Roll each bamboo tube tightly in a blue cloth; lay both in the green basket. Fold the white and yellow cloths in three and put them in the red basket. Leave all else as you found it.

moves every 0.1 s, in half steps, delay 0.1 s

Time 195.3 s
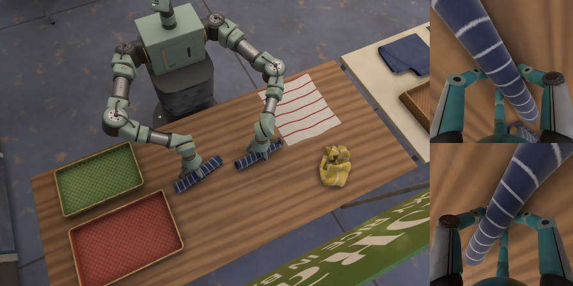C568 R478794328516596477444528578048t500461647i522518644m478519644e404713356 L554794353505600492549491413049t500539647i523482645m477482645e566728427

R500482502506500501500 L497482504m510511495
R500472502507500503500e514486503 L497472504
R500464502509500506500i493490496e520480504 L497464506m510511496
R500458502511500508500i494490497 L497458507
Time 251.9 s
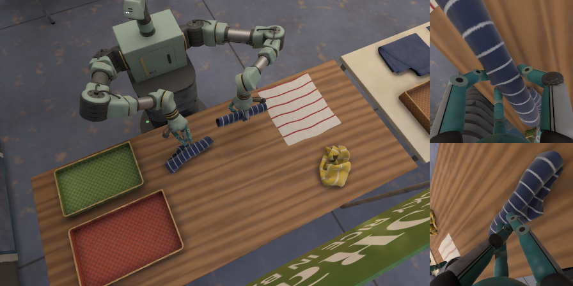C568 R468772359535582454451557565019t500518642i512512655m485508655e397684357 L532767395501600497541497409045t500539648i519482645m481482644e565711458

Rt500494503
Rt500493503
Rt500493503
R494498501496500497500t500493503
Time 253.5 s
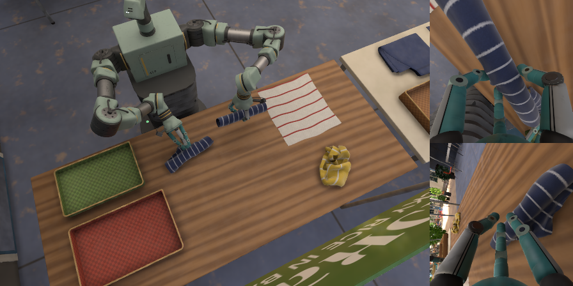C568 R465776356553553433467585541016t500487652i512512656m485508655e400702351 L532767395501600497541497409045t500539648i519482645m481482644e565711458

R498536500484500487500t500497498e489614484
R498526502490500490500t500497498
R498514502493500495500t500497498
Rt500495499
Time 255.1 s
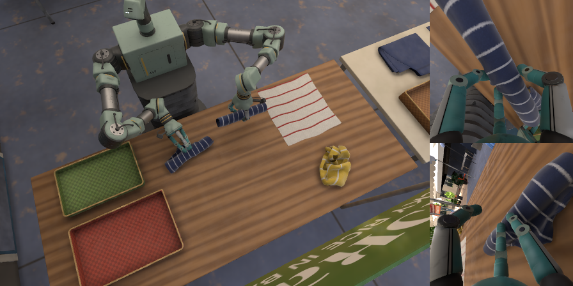C568 R465783356556542429474591533038t500453648i512512656m485508655e399724347 L532767395501600497541497409045t500539648i519482645m481482644e565711458

Rt500493498
Rt500494498
Rt500495499
hold
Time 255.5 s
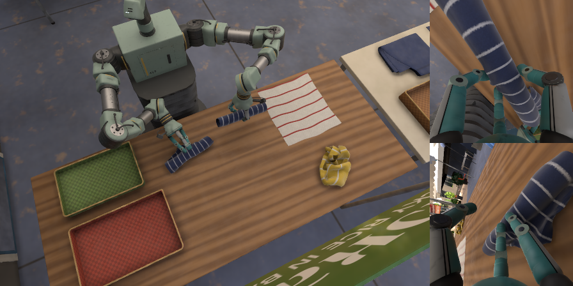C568 R465784356556542429474591533044t500443646i512510655m485508655e399724347 L532767395501600497541497409045t500539648i519482645m481482644e565711458

Rt500497501
Rt500495501
hold
R501498496
R506500491
R509500485
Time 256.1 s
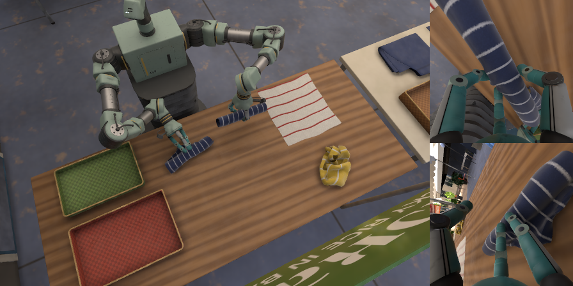C568 R465784356556542429474591533048t500437647i512510655m485508655e399724347 L532767395501600497541497409045t500539648i519482645m481482644e565711458

R511502484t500499500
R514502482
R514504482
R514504482
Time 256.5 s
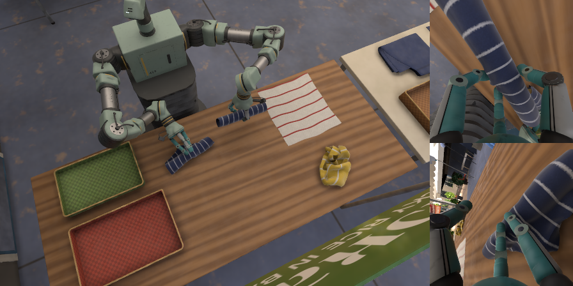C568 R467784353556542429474591533047t500436647i512508655m485507655e399723347 L532767395501600497541497409045t500539648i519482645m481482644e565711458

R512502482
R512502482
R511502484
R511504484
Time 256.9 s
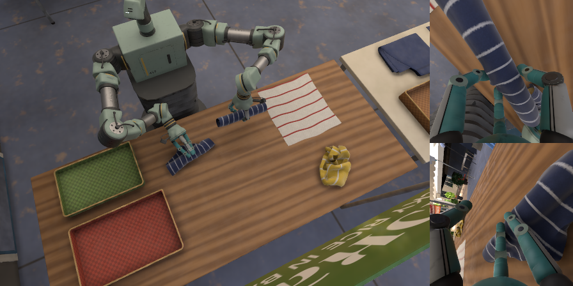C568 R470785350556542428474591533047t500436647i512508655m485507655e399721348 L532767395501600497541497409045t500539648i519482645m481482644e565711458

R513504484
R514504482
R514504482
R512504482502500498500
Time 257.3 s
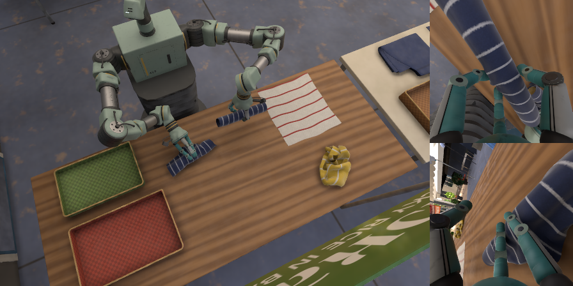C568 R472786347556542428474591533047t500436647i512508655m486507655e400720348 L532767395501600497541497409045t500539648i519482645m481482644e565711458

R511504484
R511504484
R511504484
R513504484
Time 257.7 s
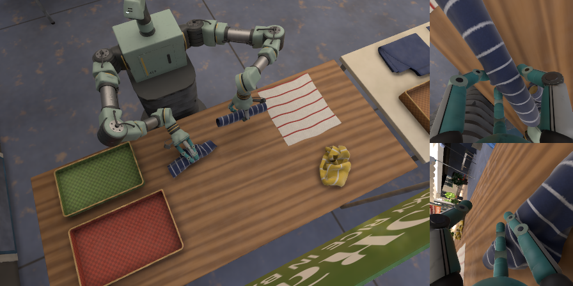C568 R474786344556542429474591533047t500436647i512507655m485506655e400719348 L532767395501600497541497409045t500539648i519482645m481482644e565711458

R513504484
R513504484
R511504484500500500500
R511504484
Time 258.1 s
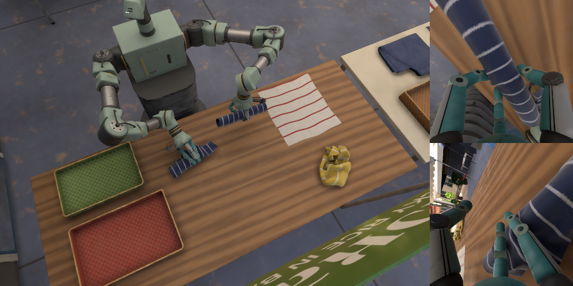C568 R477786341556542429474591534047t500436647i512507655m486506655e401718348 L532767395501600497541497409045t500539648i519482645m481482644e565711458

R511504484
R511504484
R512504482
R512504482
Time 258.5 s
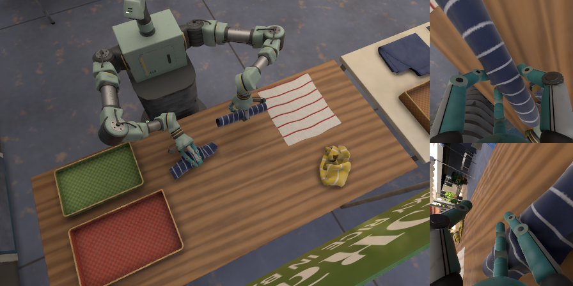C568 R479787338556542429474591533047t500436647i512508655m486506655e401718348 L532767395501600497541497409045t500539648i519482645m481482644e565711458

R511504484
R511504484
R513504484
R513504484
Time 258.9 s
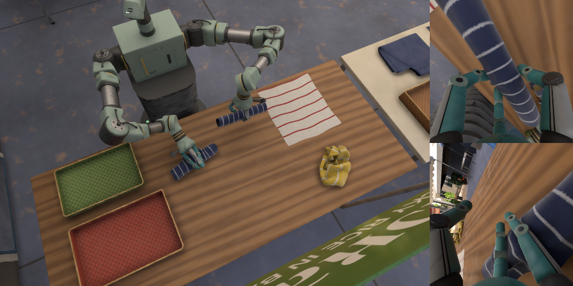C568 R481787335556542429474591533047t500436647i512508655m486506655e402717348 L532767395501600497541497409045t500539648i519482645m481482644e565711458

R513504484
R511504484
R511504484
R511504484
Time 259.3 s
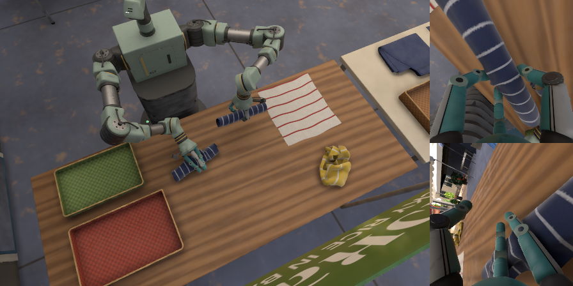C568 R484788332556543429474590533047t500436647i512509655m486507655e403717349 L532767395501600497541497409045t500539648i519482645m481482644e565711458

R514504482
R514504482
R511504484i500503500
R511504484
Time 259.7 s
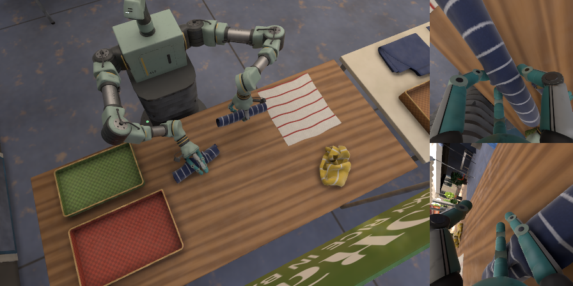C568 R486788329556543429474590533048t500436647i512510655m486507655e404717349 L532767395501600497541497409045t500539648i519482645m481482644e565711458

R511504484
R511504484
R511504484
R511504484
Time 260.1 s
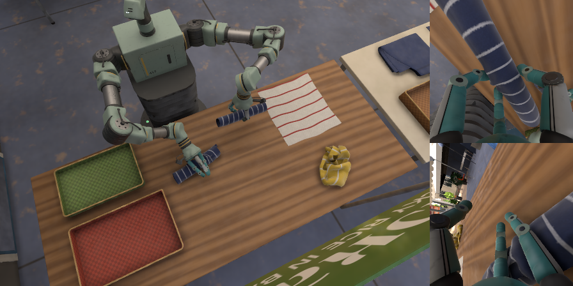C568 R488789326556543429474590534048t500436647i512510655m485507655e405718349 L532767395501600497541497409045t500539648i519482645m481482644e565711458

R512504482
R511504484
R512504482
R514502482
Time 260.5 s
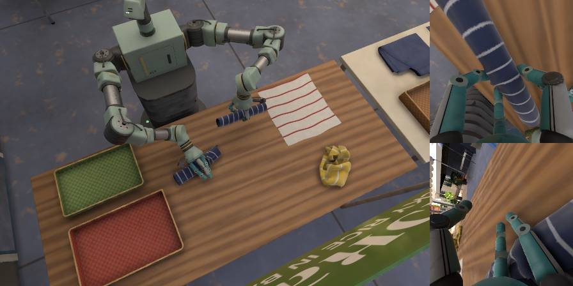C568 R490790324556543429474590534049t500436647i512512655m485507655e406718350 L532767395501600497541497409045t500539648i519482645m481482644e565711458

R512502482
R508500489
R503500494
hold
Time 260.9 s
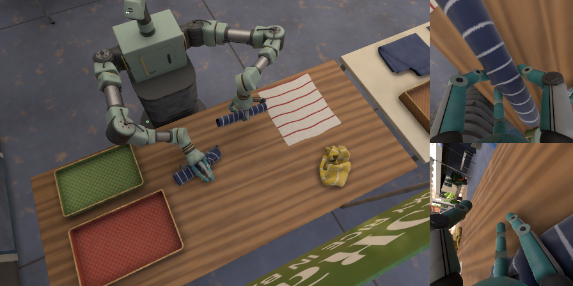C568 R492791321556542429474591534049t500436647i512512655m485508655e408719350 L532767395501600497541497409045t500539648i519482645m481482644e565711458

hold
hold
hold
R498482502e489504496
R495464503e481498494
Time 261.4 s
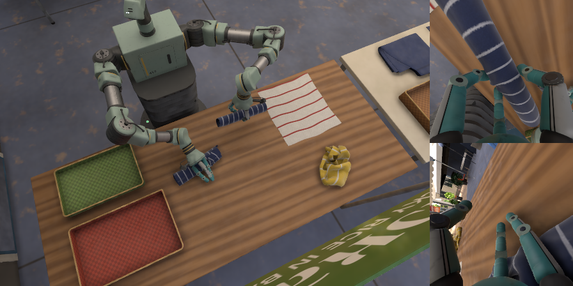C568 R493791321556542429474591533049t500436647i512512655m485508655e408720350 L532767395501600497541497409045t500539648i519482645m481482644e565711458

R493446505e467498490
R490436508e467488492
R484436517e467484492
R479442526
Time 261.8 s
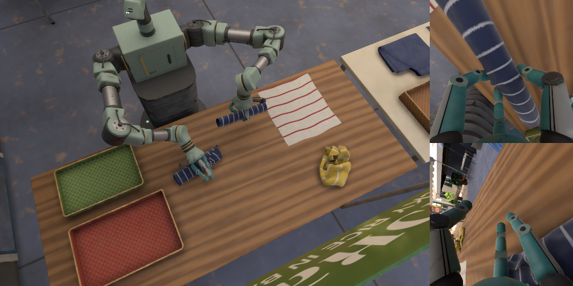C568 R492784321556542429474591533049t500436647i512512655m485508655e403719349 L532767395501600497541497409045t500539648i519482645m481482644e565711458

R481460525
R487476516
hold
hold
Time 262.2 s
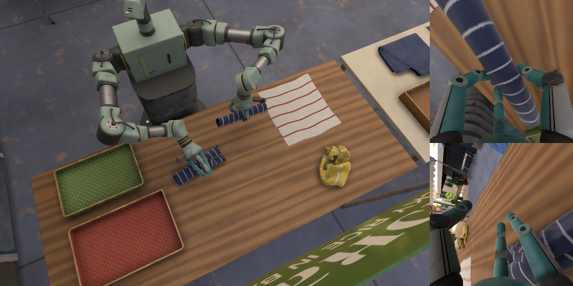C568 R490778324556542429474591533049t500436647i512512655m485508655e400716348 L532767395501600497541497409045t500539648i519482645m481482644e565711458

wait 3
R490496508
R482494519
R472492531
R464490542
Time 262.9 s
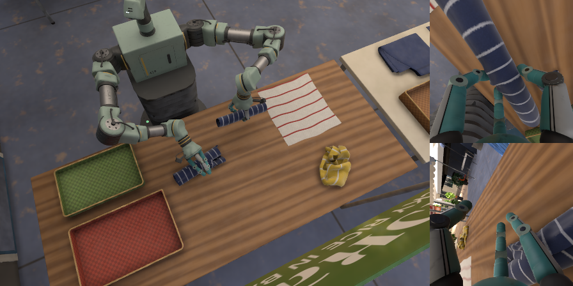C568 R489778325556542429474591533049t500436647i512512655m485508655e399715348 L532767395501600497541497409045t500539648i519482645m481482644e565711458

R458490547
R456488551
R455490553
R455490553
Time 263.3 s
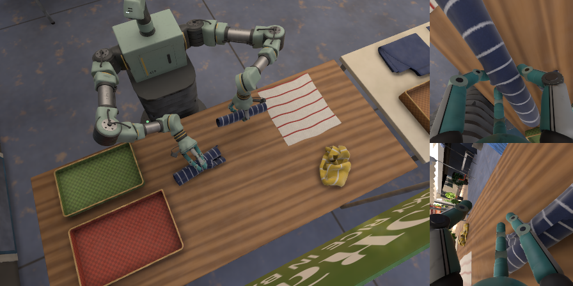C568 R484777331556542429474591533049t500436647i512512655m485508655e396715347 L532767395501600497541497409045t500539648i519482645m481482644e565711458

R455490553
R456488551e488500498
R463490544
R471492533
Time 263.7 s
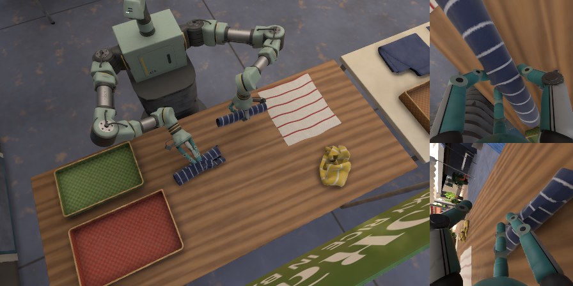C568 R478776339556542429474591533049t500436647i512512655m485508655e393716347 L532767395501600497541497409045t500539648i519482645m481482644e565711458

R482494519
hold
hold
hold
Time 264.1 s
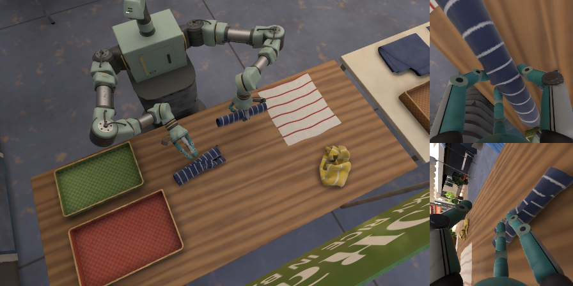C568 R473775344556542429474591533049t500436647i512512655m485508655e393716347 L532767395501600497541497409045t500539648i519482645m481482644e565711458

R502508500
R507518497500502500500
R513528496500504500500
R513530494
R515532495498504500500
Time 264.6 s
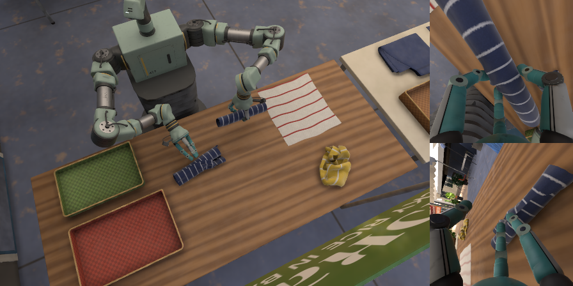C568 R474777343556542428474591534049t500436647i512512655m485508655e394718347 L532767395501600497541497409045t500539648i519482645m481482644e565711458

R513528494498504500500
R509520496
hold
hold
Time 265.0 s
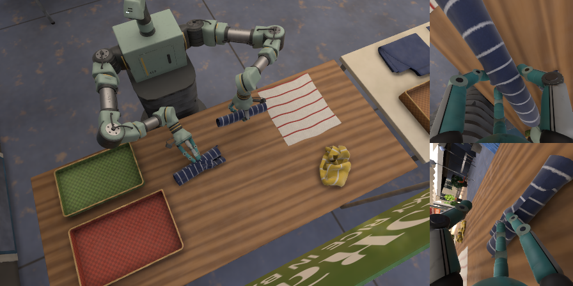C568 R477782342554542427475591534049t500436647i512512655m485508655e397723347 L532767395501600497541497409045t500539648i519482645m481482644e565711458

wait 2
R498500502
R498502502
R498504502
R498504502
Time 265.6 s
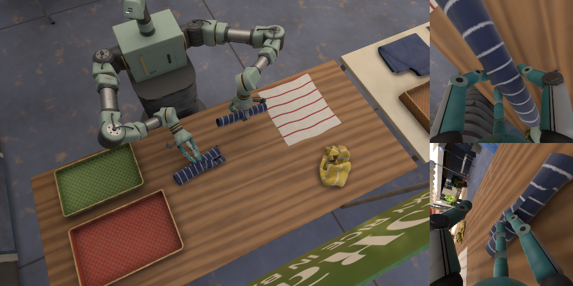C568 R477783342554542427475591534049t500436647i512512655m485508655e398724347 L532767395501600497541497409045t500539648i519482645m481482644e565711458

R498504502
R498504502
R498506502
R496506501
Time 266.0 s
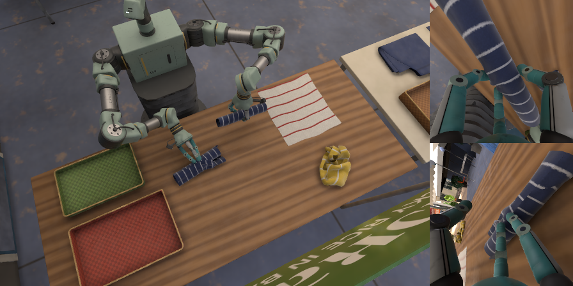C568 R477784342554542427475591534049t500436647i512512655m485508655e398724347 L532767395501600497541497409045t500539648i519482645m481482644e565711458

hold
hold
R498500502
hold
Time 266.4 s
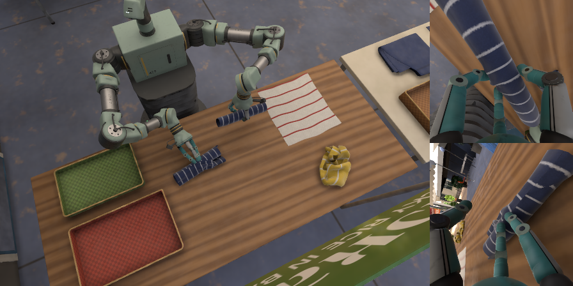C568 R477785342554542427475591533047t500436647i512509655m485508655e398725347 L532767395501600497541497409045t500539648i519482645m481482644e565711458

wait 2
R500500498
R505500493502502500500
R509500487
R511500484
R512502480
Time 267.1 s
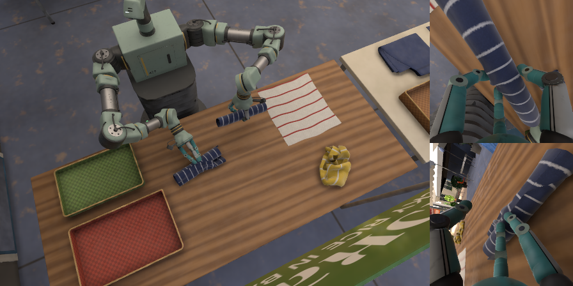C568 R478785341553542427475591534047t500436647i512508655m485507655e398725347 L532767395501600497541497409045t500539648i519482645m481482644e565711458

R512502480
R512502480i501506501
R512502482
R512502482i501505501
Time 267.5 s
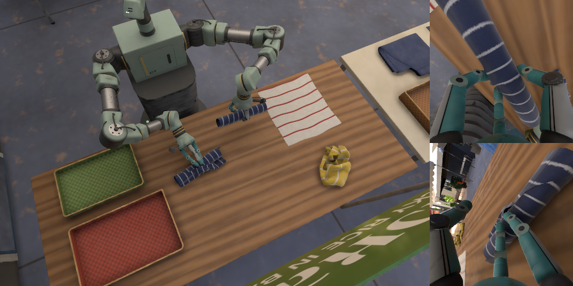C568 R480785338553542426475591534046t500436647i511507654m485506655e399724347 L532767395501600497541497409045t500539648i519482645m481482644e565711458

R512504482
R512504482
R512504482
R512504482
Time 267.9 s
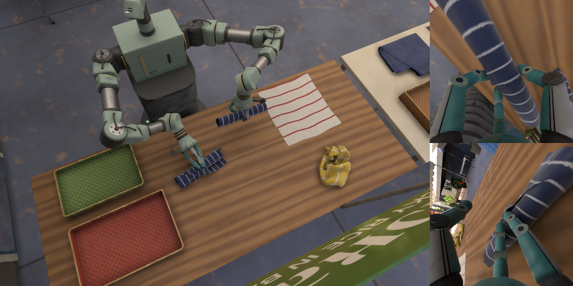C568 R482785335553542426475591534046t500436647i511507655m485506655e400724347 L532767395501600497541497409045t500539648i519482645m481482644e565711458

R512506482
R510506481
R510504481
R512504482
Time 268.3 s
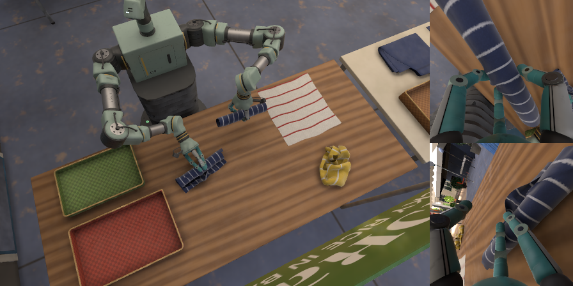C568 R485786332553542426475591534046t500436647i511506655m485506655e400724348 L532767395501600497541497409045t500539648i519482645m481482644e565711458

R512506482
R512506482
R512506482
R512506482
